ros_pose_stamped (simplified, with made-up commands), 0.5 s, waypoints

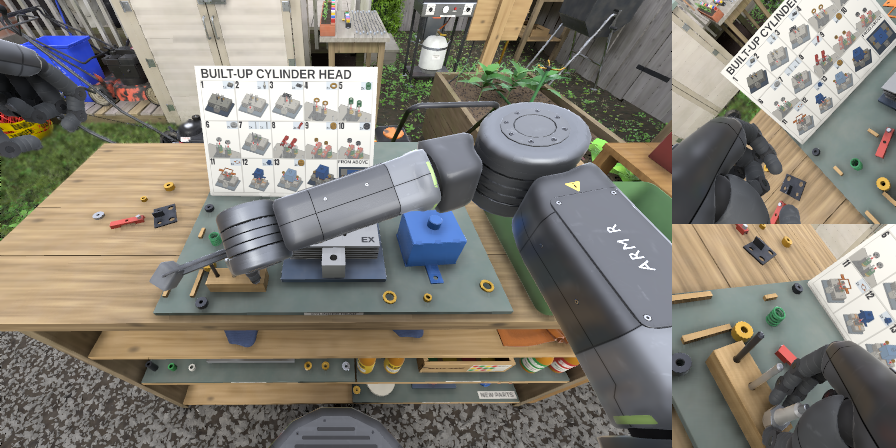R 355 156 61, 0 0 -100, 87 50 0, 19, tips 15 30 125, 24 63 125, 7 64 126, -10 40 66, -21 39 59. L 366 333 320, -1 1 -100, -97 26 1, 17, tips 17 -24 106, 17 -70 108, 6 -44 74, -10 -40 66, -22 -39 59. Base. Head 0 45. Camera 72 1 494, 68 0 -73, 0 -100 0
right_pose: {position: {x: 0.3546, y: 0.1564, z: 0.0612}, orientation: {x: 0.500, y: 0.866, z: -0.001, w: 0.000}}
right_gripper: {position: 0.0185}
right_thumb: {thumb_x: 0.0152, thumb_y: 0.0302, thumb_z: 0.1246}
right_index: {index_x: 0.0237, index_y: 0.0635, index_z: 0.1254}
right_middle: {middle_x: 0.0066, middle_y: 0.0639, middle_z: 0.1257}
right_ring: {ring_x: -0.0103, ring_y: 0.0404, ring_z: 0.0657}
right_little: {little_x: -0.0213, little_y: 0.0394, little_z: 0.0593}
left_pose: {position: {x: 0.3663, y: 0.3331, z: 0.3197}, orientation: {x: -0.610, y: 0.792, z: 0.006, w: 0.000}}
left_gripper: {position: 0.0174}
left_thumb: {thumb_x: 0.0169, thumb_y: -0.0242, thumb_z: 0.1062}
left_index: {index_x: 0.0168, index_y: -0.0697, index_z: 0.1081}
left_middle: {middle_x: 0.0061, middle_y: -0.0435, middle_z: 0.0741}
left_ring: {ring_x: -0.0098, ring_y: -0.0404, ring_z: 0.0660}
left_little: {little_x: -0.0216, little_y: -0.0394, little_z: 0.0592}
base: {forward: 0.0000, left: 0.0000, turn_left: 0.000}
head: {pan: 0.001, tilt: 0.787}

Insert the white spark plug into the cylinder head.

right_pose: {position: {x: 0.3545, y: 0.1564, z: 0.0612}, orientation: {x: 0.500, y: 0.866, z: -0.001, w: 0.001}}
right_gripper: {position: 0.0003}
right_thumb: {thumb_x: 0.0162, thumb_y: 0.0471, thumb_z: 0.1202}
right_index: {index_x: 0.0229, index_y: 0.0559, index_z: 0.1237}
right_middle: {middle_x: 0.0057, middle_y: 0.0549, middle_z: 0.1227}
right_ring: {ring_x: -0.0103, ring_y: 0.0404, ring_z: 0.0627}
right_little: {little_x: -0.0213, little_y: 0.0394, little_z: 0.0573}
left_pose: {position: {x: 0.3664, y: 0.3330, z: 0.3197}, orientation: {x: -0.610, y: 0.792, z: 0.005, w: 0.000}}
left_gripper: {position: 0.0175}
left_thumb: {thumb_x: 0.0169, thumb_y: -0.0241, thumb_z: 0.1063}
left_index: {index_x: 0.0165, index_y: -0.0697, index_z: 0.1081}
left_middle: {middle_x: 0.0061, middle_y: -0.0437, middle_z: 0.0739}
left_ring: {ring_x: -0.0098, ring_y: -0.0405, ring_z: 0.0658}
left_little: {little_x: -0.0214, little_y: -0.0394, little_z: 0.0592}
base: {forward: 0.0000, left: -0.0001, turn_left: 0.000}
